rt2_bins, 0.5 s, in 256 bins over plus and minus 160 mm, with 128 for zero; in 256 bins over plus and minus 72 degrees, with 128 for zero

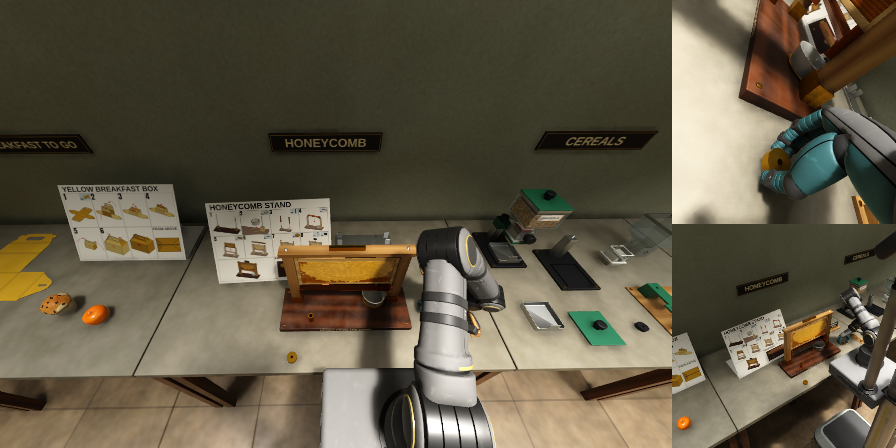R 372 -151 14, 0 0 -100, 49 87 0, 21, tips 14 22 104, 20 55 105, 5 56 105. Base. Head 0 45. Camera 21 158 785, 71 0 -71, 0 -100 0

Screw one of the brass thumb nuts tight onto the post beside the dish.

0 128 128 137 128 128 128 233 127 117 131 129 133 129 128 133 130 128 128 128 128 128
